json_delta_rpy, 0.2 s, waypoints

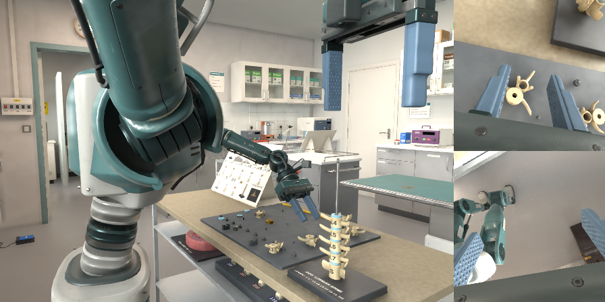R 258 -383 1255, 0 0 -100, 0 -100 0, 110. L 514 120 946, 14 -69 -71, -98 -21 1, 42. Base. Camera -1 -672 1233, 31 95 -10, 95 -31 -1

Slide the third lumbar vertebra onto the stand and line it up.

{"right": {"position": {"x": 0.0, "y": -0.5, "z": 0.0}}, "left": {"position": {"x": 7.3, "y": 8.1, "z": -28.0}, "rotation": {"roll": -0.1, "pitch": -0.7, "yaw": -4.5}}, "base": {"forward": 0.0, "left": -0.1, "turn_left": 0.0}}
